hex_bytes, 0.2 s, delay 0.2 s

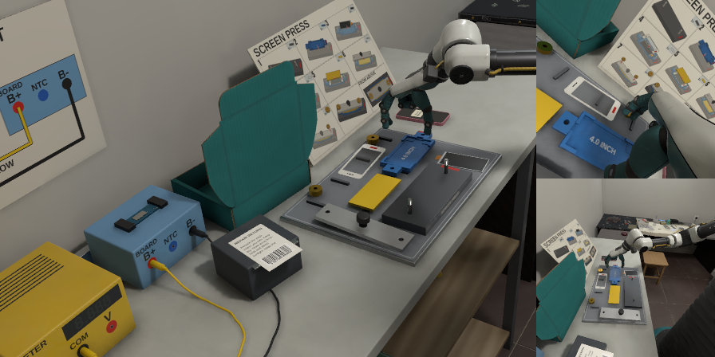R 222 678 1248, -1 100 0, -82 -1 57, 78, tips 15 1 124, 24 94 126, 6 94 125, -10 40 66, -21 39 59. Base. Camera 771, -6 53 85, 99 12 0

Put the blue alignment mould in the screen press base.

7D77F194D800800800310800800800800800800800800800800800800800800800800800800
